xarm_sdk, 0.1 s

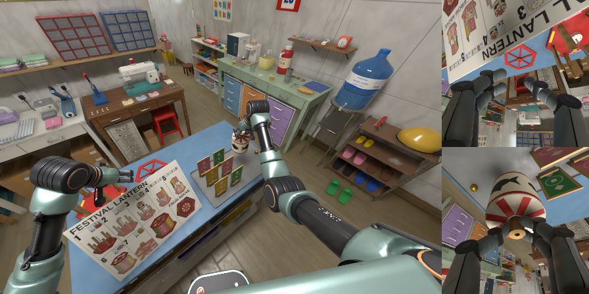R 712 -208 264, 41 7 -91, -12 99 2, 12, tips 0 -15 144, 12 14 146, -12 14 147. L 483 305 315, 49 0 -87, 0 100 0, 26, tips 0 22 145, 12 -21 147, -12 -20 146. Base. Camera 134 -11 803, 68 -10 -73, -15 -99 0
right.set_servo_cartesian([711.8, -208.3, 264.2, 179.0, 24.7, -173.4])
right.set_gripper_position(79)
right.move_thumb(0.0, -14.8, 144.5)
right.move_index(11.5, 14.0, 146.0)
right.move_middle(-11.5, 14.1, 146.5)
left.set_servo_cartesian([483.4, 304.9, 315.0, -180.0, 29.7, -179.8])
left.set_gripper_position(174)
left.move_thumb(0.0, 22.2, 145.1)
left.move_index(11.5, -20.9, 146.8)
left.move_middle(-11.5, -20.5, 146.4)
base.move(0.0, 0.0, 0.0)

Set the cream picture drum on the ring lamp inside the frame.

right.set_servo_cartesian([716.7, -182.7, 306.1, 178.3, 24.3, -171.1])
right.set_gripper_position(3)
right.move_thumb(0.0, 14.7, 127.8)
right.move_index(11.5, -9.0, 135.0)
right.move_middle(-11.5, -10.9, 134.5)
left.set_servo_cartesian([483.1, 304.8, 315.2, -180.0, 29.7, -179.8])
left.move_thumb(0.0, 22.4, 145.0)
left.move_index(11.5, -21.5, 146.3)
left.move_middle(-11.5, -20.6, 146.3)
base.move(0.0, 0.1, 0.0)
